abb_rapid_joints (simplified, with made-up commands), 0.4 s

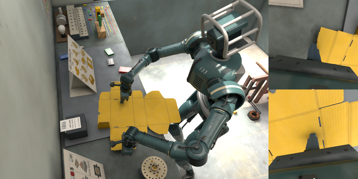R joints 62 17 -70 78 53 -89 55, 540 -61 28, 18 0 -98, 0 -100 0, 0. L joints 82 54 -96 86 84 -63 34, 544 301 49, 21 -10 -97, -1 -99 10, 0. Torso joints 427. Base. Camera 545 846 1148, -6 -67 -74, -100 7 2
T_ROB_R: MoveAbsJ [62.0,16.6,-69.8,78.4,52.8,-88.7,55.3], v10, fine, tool0;
T_ROB_R: g_MoveTo 0.0;
T_ROB_L: MoveAbsJ [81.6,53.6,-96.2,86.3,84.0,-63.5,34.3], v10, fine, tool0;
T_ROB_L: g_MoveTo 0.0;
Set_torso [427.3];
Set_base [0.0,0.0,0.0];

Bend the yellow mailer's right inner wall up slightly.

T_ROB_R: MoveAbsJ [61.4,16.4,-70.1,77.5,52.6,-87.7,54.9], v20, fine, tool0;
T_ROB_L: MoveAbsJ [80.2,55.7,-91.6,84.9,99.3,-59.3,26.4], v150, fine, tool0;
